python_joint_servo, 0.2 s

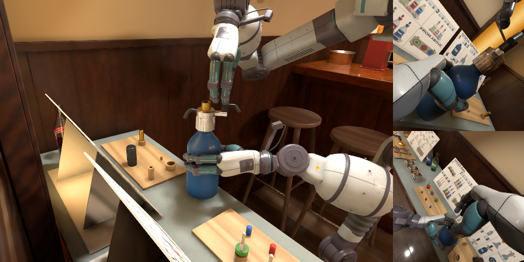R joints 42 52 -21 127 72 -85 1, 538 -211 318, -1 -1 -100, 66 75 -2, 35, tips 22 29 154, 34 84 154, 9 84 154. L joints 9 -2 -41 102 -42 -25 123, 572 -255 126, 46 -87 -17, -88 -47 -1, 84, tips 22 -7 153, 30 -111 155, 7 -112 154. Torso joints 552. Base. Camera 845 367 498, -35 -85 -40, -93 36 3
right.servo_j([0.739, 0.903, -0.363, 2.221, 1.250, -1.489, 0.011])
right.gripper.move(0.035)
right.move_thumb(0.022, 0.029, 0.154)
right.move_index(0.034, 0.084, 0.154)
right.move_middle(0.009, 0.084, 0.154)
left.servo_j([0.161, -0.030, -0.717, 1.778, -0.742, -0.441, 2.147])
left.gripper.move(0.084)
left.move_thumb(0.022, -0.007, 0.153)
left.move_index(0.030, -0.111, 0.155)
left.move_middle(0.007, -0.112, 0.154)
torso.move(0.552)
base.move(0.000, 0.000, 0.000)

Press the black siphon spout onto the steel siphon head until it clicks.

right.servo_j([0.782, 0.937, -0.318, 2.180, 1.318, -1.513, -0.004])
right.gripper.move(0.036)
right.move_thumb(0.022, 0.030, 0.153)
right.move_index(0.033, 0.084, 0.154)
right.move_middle(0.009, 0.085, 0.154)
left.servo_j([0.160, -0.031, -0.717, 1.773, -0.733, -0.449, 2.149])
left.gripper.move(0.069)
left.move_thumb(0.025, -0.043, 0.150)
left.move_index(0.029, -0.089, 0.155)
left.move_middle(0.006, -0.100, 0.153)
